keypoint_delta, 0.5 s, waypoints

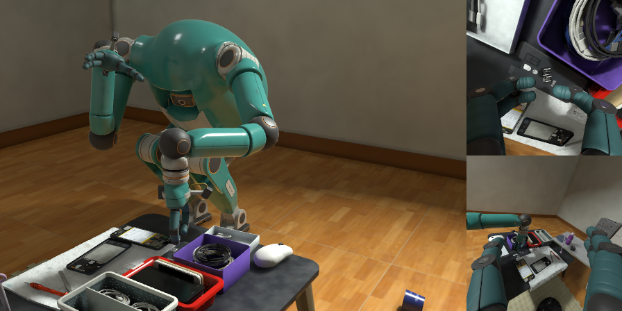R -321 200 1378, 32 12 -94, -88 -34 -34, 126, tips 0 -75 146, 12 74 147, -12 74 147. L -128 557 1094, 1 100 -1, -4 -1 -100, 23, tips 0 21 130, 12 -20 131, -12 -19 130. Camera 610, 0 30 95, 100 -1 0

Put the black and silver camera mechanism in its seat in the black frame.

R500500500500500500500500500 L501510499499500489500500510t500505500i500495500m500494501
